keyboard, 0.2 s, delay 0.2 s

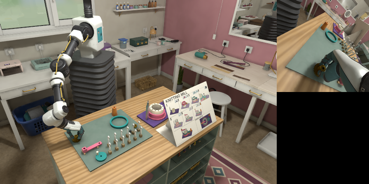R -364 835 878, 1 100 0, 83 0 56, 16, tips 15 31 124, 21 60 125, 3 62 125, -12 55 121, -27 57 109. Base. Camera 1672, 1 51 86, 100 -2 0

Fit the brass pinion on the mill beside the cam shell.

> d23 r19 s1 e1 x14 thumb 0 1 -1
